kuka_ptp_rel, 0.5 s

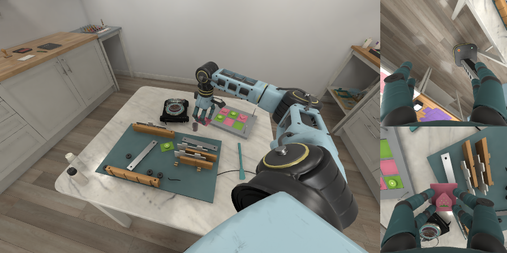R joints 40 74 -38 92 -103 94 91, 453 -461 175, 0 0 -100, -18 98 0, 32, tips 19 -24 131, 19 25 131, -19 25 131, -19 -24 131. L joints 169 69 -135 103 120 -115 109, 359 370 475, 0 0 -100, -19 -98 0, 112, tips 19 66 131, 19 -66 131, -19 -66 131, -19 66 131. Torso joints 813. Base. Head -43 46. Camera 112 -56 655, 51 -48 -71, -68 -73 0

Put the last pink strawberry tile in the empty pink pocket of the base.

R: PTP_REL {A1 -0.54, A2 0.95, A3 0.21, A4 1.02, A5 0.61, A6 -0.42, A7 0.38}
R: GRIP(17.4)
L: PTP_REL {A1 0.74, A2 0.72, A3 0.10, A4 0.65, A5 -0.03, A6 -0.59, A7 0.40}
SET_base({forward 90.2, left -10.6, turn_left -2.38})
